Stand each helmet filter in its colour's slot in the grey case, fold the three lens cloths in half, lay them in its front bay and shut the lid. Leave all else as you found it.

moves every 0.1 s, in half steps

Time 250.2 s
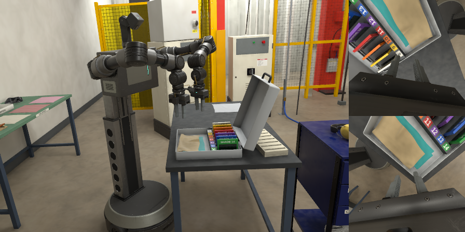C518 R500615598501600501579500439035e453525563 L531619638500600500435500576036e550527690

R490486503497512503500 L507464499500470500500e494460508
R493490504498508501500 L504472499500476500500
R497492503500506500500 L503482500500484500500
R498496501 L503492500
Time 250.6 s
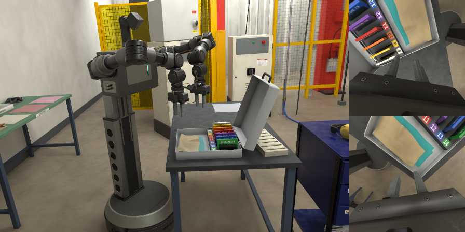C518 R499613599500600500576500435035e453523564 L532614638500600500424500565036e549521691

hold
L500498500
hold
hold
B500500501
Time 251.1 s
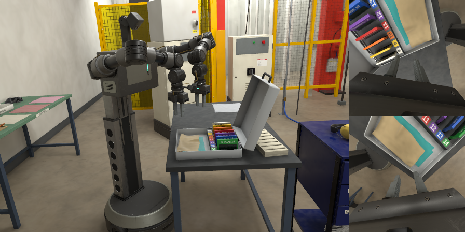C518 R498613599500600500576500435035e453523564 L532613638500600500424500565036e549521691

B499500506
B498500512
B497500518
B495500523
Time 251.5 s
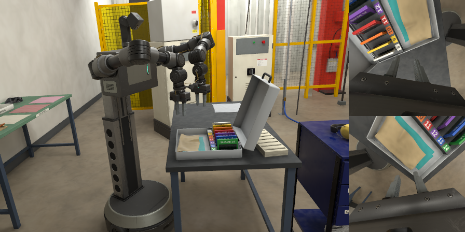C518 R502614603500600500578500438035e456523566 L533613643500600501421500562036e549521696

L500500503 B494500529
R500500503 B493500534
B492500540
L500500503 B491500546
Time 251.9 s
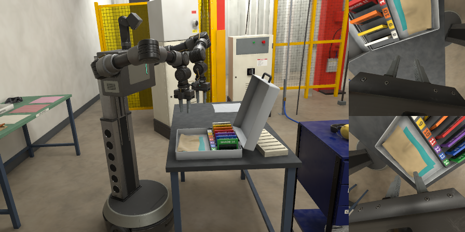C518 R507614614500600500584500446035e467523573 L535613657500600501416500554036e545521712

B491500552
R500498503 B490499556
B489499561
B487499565
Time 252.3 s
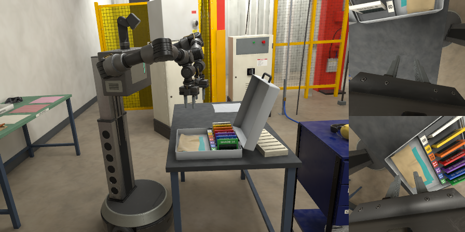C518 R516614636500600500593500463035e482523586 L535614684500600500407500537036e535521737

L498498501 B487499568
R498500501500498500500 B486499572
B486499576
B486499578
